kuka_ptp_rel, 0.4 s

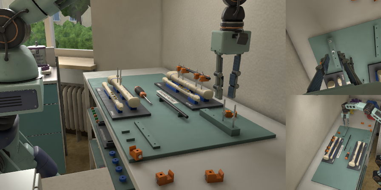R joints 7 53 -24 63 21 68 62, 630 -210 133, 0 0 -100, -100 3 0, 34. Torso joints 348. Base. Camera 131 -843 357, 32 90 -29, 94 -34 0

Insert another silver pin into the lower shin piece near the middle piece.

PTP_REL {A1 0.09, A2 1.17, A3 0.39, A4 0.82, A5 0.32, A6 -1.98, A7 -0.26}
GRIP(31.0)
